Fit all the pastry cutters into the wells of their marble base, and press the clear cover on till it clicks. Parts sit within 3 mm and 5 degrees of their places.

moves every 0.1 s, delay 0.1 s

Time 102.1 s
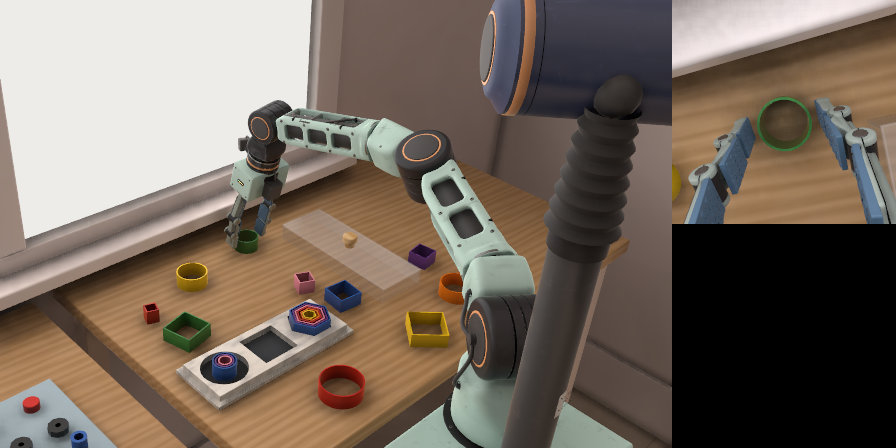C532 R469734612482597517571500570058e547656542

hold
hold
R501498500
R501489499
R500479495
R500474483
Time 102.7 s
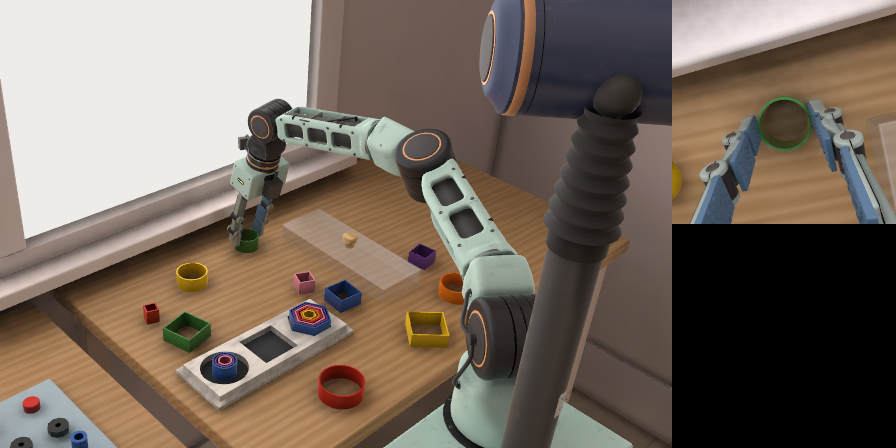C532 R469733611483597517571500570049e547655542

R500477470
R501484459
R501492451
R502497447
R502499447
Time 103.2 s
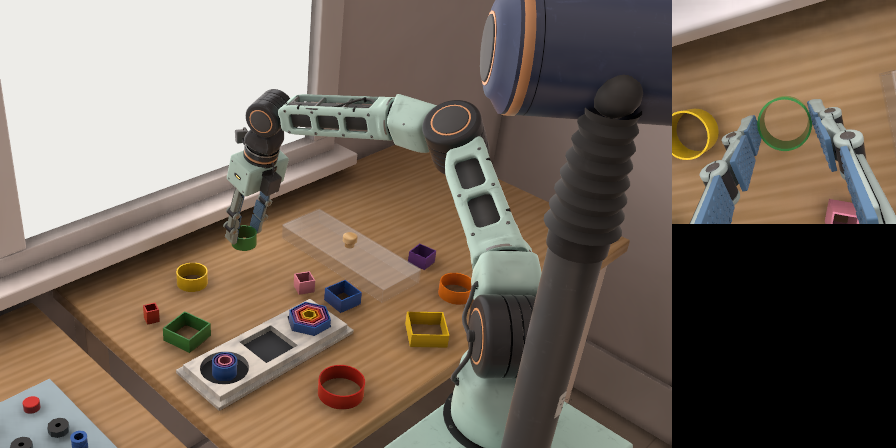C532 R469723595483597518571499570049e557640541

R501500448
R500500448
R501500447e506483492
R501500448
R501500448499500500500
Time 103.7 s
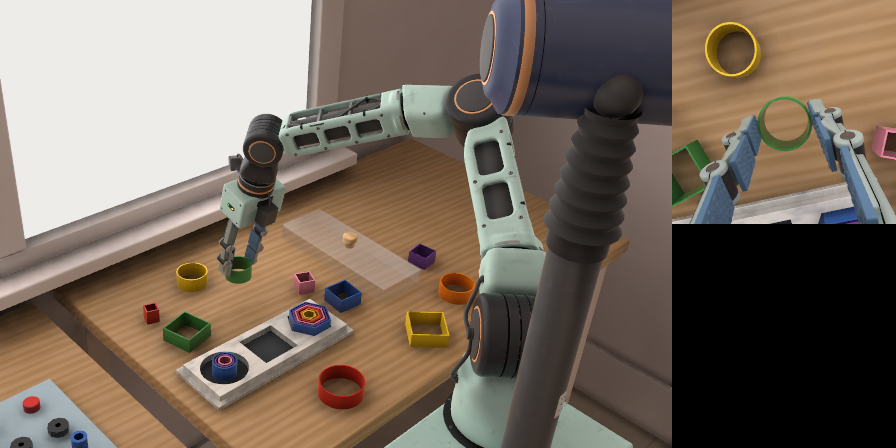C532 R469723566483597518571499570049e563628536

R501500448
R501500448
R501500448
R501500448
R501500448
